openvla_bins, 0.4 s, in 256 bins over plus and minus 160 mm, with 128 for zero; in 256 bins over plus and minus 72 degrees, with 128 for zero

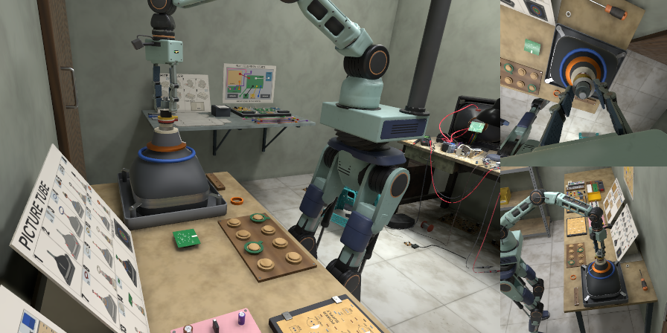R -260 -195 977, -6 94 34, -86 -22 46, 47. Base. Camera 480, 6 -94 -34

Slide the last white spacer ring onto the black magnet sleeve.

129 128 128 128 128 128 69 128 128 128
